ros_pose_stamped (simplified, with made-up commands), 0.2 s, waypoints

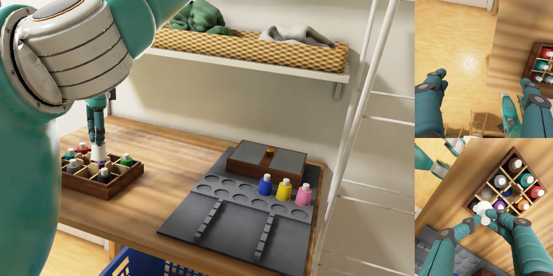R 381 -32 148, 2 2 -100, 76 65 3, 7, tips 0 -13 145, 12 11 145, -12 13 146. L 442 327 210, 0 0 -100, 0 -100 0, 126, tips 0 75 145, 12 -74 147, -12 -74 147. Base. Camera -318 -494 498, 90 22 -38, 27 -96 8
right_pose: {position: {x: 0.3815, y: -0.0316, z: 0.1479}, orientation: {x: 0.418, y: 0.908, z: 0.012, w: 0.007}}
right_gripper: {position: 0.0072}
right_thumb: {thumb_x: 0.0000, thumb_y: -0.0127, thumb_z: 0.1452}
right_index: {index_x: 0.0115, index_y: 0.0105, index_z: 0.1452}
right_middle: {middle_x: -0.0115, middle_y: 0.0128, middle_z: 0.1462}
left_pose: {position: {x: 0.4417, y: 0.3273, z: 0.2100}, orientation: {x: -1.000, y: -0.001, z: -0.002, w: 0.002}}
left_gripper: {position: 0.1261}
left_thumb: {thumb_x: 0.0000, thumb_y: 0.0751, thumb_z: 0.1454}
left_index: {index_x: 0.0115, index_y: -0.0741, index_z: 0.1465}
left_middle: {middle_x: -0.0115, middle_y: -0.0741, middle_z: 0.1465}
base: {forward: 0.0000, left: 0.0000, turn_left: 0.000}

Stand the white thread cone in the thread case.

right_pose: {position: {x: 0.3737, y: -0.0094, z: 0.1419}, orientation: {x: 0.418, y: 0.908, z: 0.014, w: 0.005}}
right_gripper: {position: 0.0000}
right_thumb: {thumb_x: 0.0000, thumb_y: -0.0038, thumb_z: 0.1417}
right_index: {index_x: 0.0115, index_y: 0.0071, index_z: 0.1441}
right_middle: {middle_x: -0.0115, middle_y: 0.0048, middle_z: 0.1431}
left_pose: {position: {x: 0.4415, y: 0.3270, z: 0.2096}, orientation: {x: -1.000, y: -0.001, z: -0.001, w: 0.002}}
